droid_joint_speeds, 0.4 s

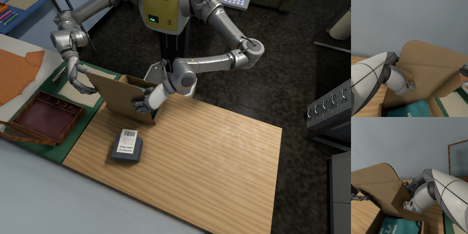R joints 57 52 -40 111 63 -49 85, 711 -73 222, -1 82 -58, 100 0 0, 23, tips 15 31 135, 25 70 135, 6 70 135, -11 71 131. L joints 64 66 -55 111 72 -34 86, 713 127 221, 1 -82 -57, -100 -1 1, 11, tips 17 -38 134, 25 -65 135, 7 -66 136, -11 -66 132. Torso joints 581. Base. Camera 996 400 812, -40 -13 -90, -34 94 1

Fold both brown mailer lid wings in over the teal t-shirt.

[0.00, -0.01, 0.00, 0.00, -0.01, 0.00, 0.00, 0.79, 0.001, 0.002, -0.002, 0.000, 0.000, 0.000, 0.000, 0.000, 0.000, 0.000, 0.000, 0.000, 0.00, 0.00, 0.00, 0.00, 0.00, 0.00, 0.00, 0.88, 0.000, 0.002, 0.001, 0.001, -0.007, 0.001, 0.000, 0.000, 0.000, 0.000, 0.003, 0.000, 0.000, 0.000, 0.000, 0.000]
